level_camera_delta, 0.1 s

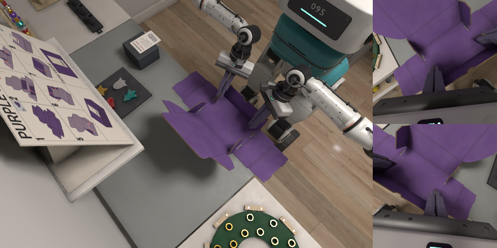R 132 905 545, -28 91 -32, -90 -13 43, 3. L 247 903 409, -35 91 -21, -25 12 96, 2. Base. Camera 1767, 0 91 41, 100 0 0

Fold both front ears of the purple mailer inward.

R490497510488530498503 L508496489505470512498 B500500500
